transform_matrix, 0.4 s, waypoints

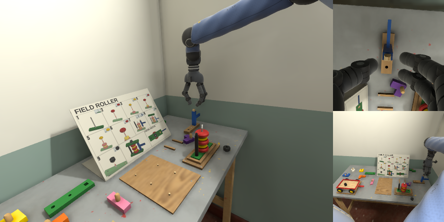R 947 -57 167, 0 0 -100, -77 -64 0, 33, tips 0 -28 177, 15 27 178, -15 27 178. Base. Camera 124 276 423, 93 -19 -32, -22 -97 -7
matrix: 0.642 -0.767 0.003 0.947 -0.767 -0.642 -0.002 -0.057 0.003 -0.002 -1.000 0.167; gripper: 0.033; thumb: 0.000 -0.028 0.177; index: 0.015 0.027 0.178; middle: -0.015 0.027 0.178
base: 0.000 0.000 0.000

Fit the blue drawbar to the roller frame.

matrix: 0.642 -0.767 0.000 0.949 -0.767 -0.642 0.000 -0.054 0.000 0.000 -1.000 0.114
